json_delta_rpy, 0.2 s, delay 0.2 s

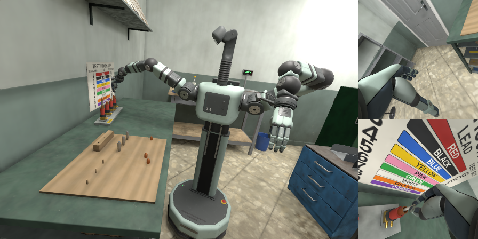R 68 -858 164, 0 -6 -100, -28 -96 6, 0, tips 13 31 104, 14 46 105, 5 37 56, -8 35 49. L 504 266 242, 0 0 -100, -100 0 0, 81, tips 13 10 103, 18 -89 104, 3 -89 105, -11 -90 102. Base. Camera 1077 158 455, -87 -35 -34, -41 91 11

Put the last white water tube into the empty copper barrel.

{"right": {"position": {"x": 0.7, "y": -0.3, "z": -5.7}}}
